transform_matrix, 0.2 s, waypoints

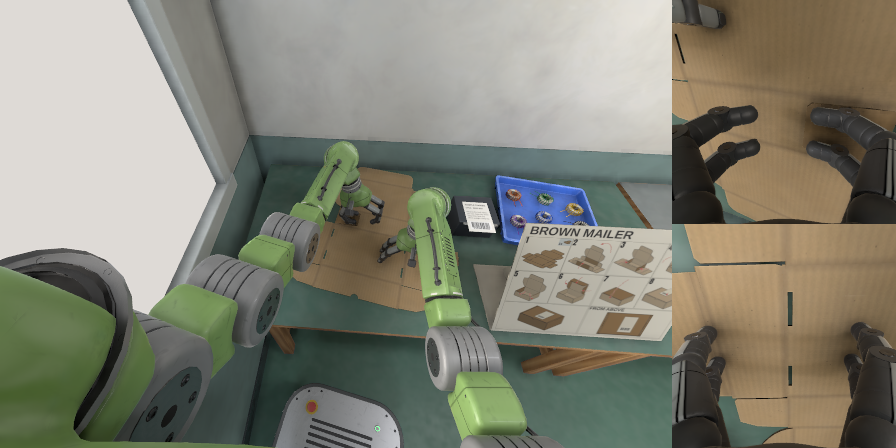R 545 -76 794, 1 0 -100, 0 100 0, 126, tips 18 -74 146, 18 74 146, -18 74 147, -18 -74 146. L 659 73 799, 0 -34 -94, 0 94 -34, 45, tips 18 30 130, 18 -31 130, -18 -31 130, -18 30 130. Base. Camera 100 20 1523, 57 16 -80, 26 -96 0
right matrix: -1.000 0.002 0.008 0.545 0.002 1.000 -0.001 -0.076 -0.008 -0.001 -1.000 0.794; gripper: 0.126; thumb: 0.018 -0.074 0.146; index: 0.018 0.074 0.146; middle: -0.018 0.074 0.147; ring: -0.018 -0.074 0.146
left matrix: -1.000 0.002 0.001 0.659 0.001 0.941 -0.338 0.073 -0.001 -0.338 -0.941 0.799; gripper: 0.045; thumb: 0.018 0.030 0.130; index: 0.018 -0.031 0.130; middle: -0.018 -0.031 0.130; ring: -0.018 0.030 0.130
base: 0.000 0.000 0.000

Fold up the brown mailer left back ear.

right matrix: -1.000 0.000 -0.001 0.543 0.000 1.000 -0.001 -0.076 0.001 -0.001 -1.000 0.781; gripper: 0.118; thumb: 0.018 -0.066 0.150; index: 0.018 0.068 0.148; middle: -0.018 0.071 0.148; ring: -0.018 -0.070 0.148
left matrix: -1.000 0.001 -0.003 0.659 0.002 0.939 -0.343 0.072 0.003 -0.343 -0.939 0.795; gripper: 0.047; thumb: 0.018 0.032 0.132; ring: -0.018 0.031 0.132
